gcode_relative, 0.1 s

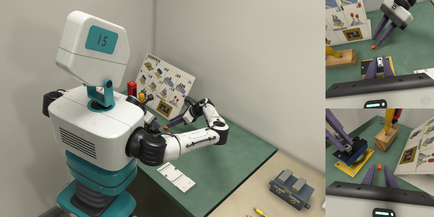R 553 -48 62, -9 71 -69, 99 12 0, 34. L 433 -22 117, 58 -17 -80, -29 -96 0, 19. Base. Camera -569 -616 1068, 71 39 -59, 51 -86 4

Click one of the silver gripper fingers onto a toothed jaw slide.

T2 G91 G1 X-0.2 Y-0.3 Z-2.2 A0.0 B0.0 C0.0 S0.0
